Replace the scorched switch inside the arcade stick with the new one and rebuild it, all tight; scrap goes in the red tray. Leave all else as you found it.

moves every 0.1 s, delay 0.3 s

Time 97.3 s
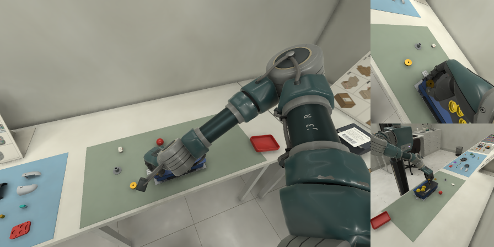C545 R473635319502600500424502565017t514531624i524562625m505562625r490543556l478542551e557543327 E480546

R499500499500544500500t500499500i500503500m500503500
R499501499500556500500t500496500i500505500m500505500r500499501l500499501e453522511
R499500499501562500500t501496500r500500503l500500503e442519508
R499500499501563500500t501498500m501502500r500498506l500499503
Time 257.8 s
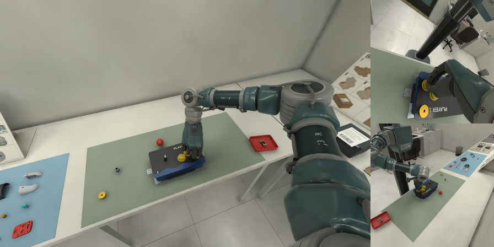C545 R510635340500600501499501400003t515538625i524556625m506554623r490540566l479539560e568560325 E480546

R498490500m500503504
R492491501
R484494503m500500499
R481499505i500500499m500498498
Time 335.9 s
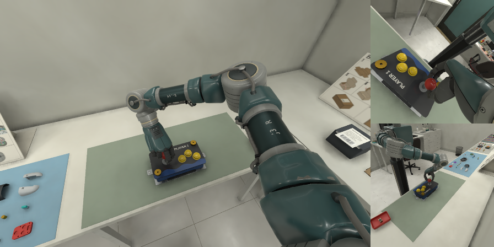C545 R480629333501600499555499417030t509524624i524569625m506570626r490543556l478542551e533552330 E480546

R500489498t503498500r500499507l501499504
R500487499t502499500i500502500m500502499
R500487499t501494500i500508500m500507499r500500504l500500502
R499486499t501488500i500513500m500512500r500500502
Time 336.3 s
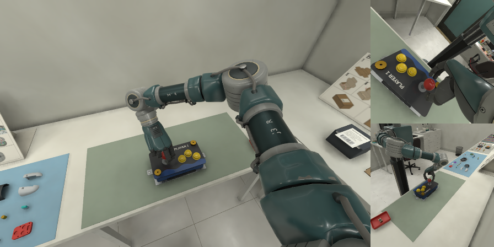C545 R480627333501600499555499417044t513517624i524575625m506576626r490541560l478540554e534552330 E480546

R500482498t500484500i500516500m500516500l500500502
R502477497t500483500i500517500m500517500r500500501
R507475495t500483499i500516499m500517500l500500502
R511476492t501488499i500511499m500512500
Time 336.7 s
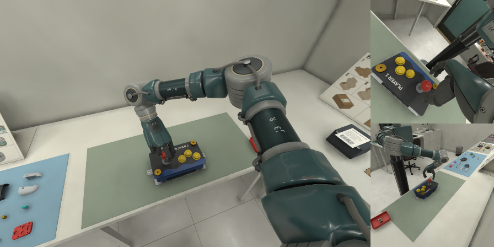C545 R480622333501600499555499417063t515508624i524586625m506586625r490540565l478539557e534549330 E480546

R518480488500501500500l501500501
R521483486
R520487486500500501500
R516490489
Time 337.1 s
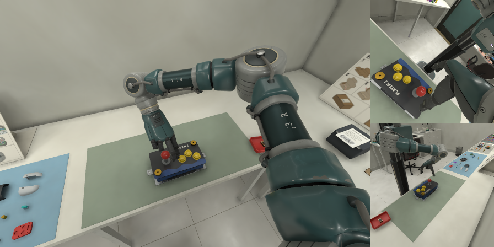C545 R484612331501600499555499416096t515488623i524606624m507605625r490540566l478539559e539544329 E480546

R509494493
hold
hold
hold
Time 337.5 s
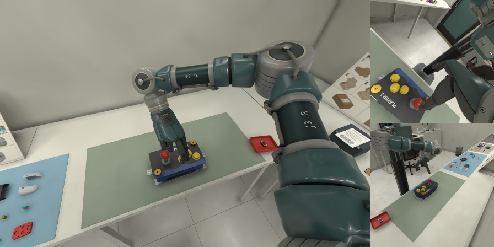C545 R491607327499600500555500416096t516488623i524606624m507606625r490540566l479540559e549541328 E480546

hold
hold
hold
R499500499
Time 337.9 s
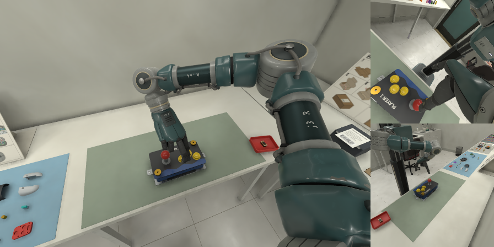C545 R492607327500600499555500416096t516488623i524606624m507606625r490540566l479540559e550540327 E480546

hold
hold
hold
hold
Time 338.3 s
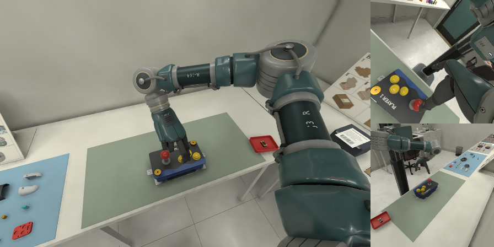C545 R492607327500600499555499416096t516488623i524606624m507606625r490540566l479540559e550540328 E480546

hold
hold
hold
hold
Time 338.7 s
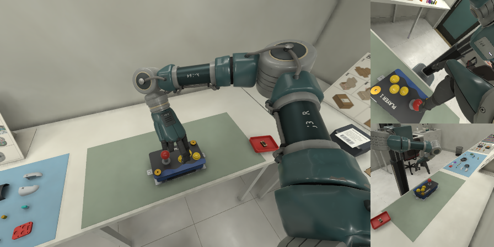C545 R492607327500600499555499416096t516488623i524606624m507606625r490540566l479540559e550540328 E480546

done
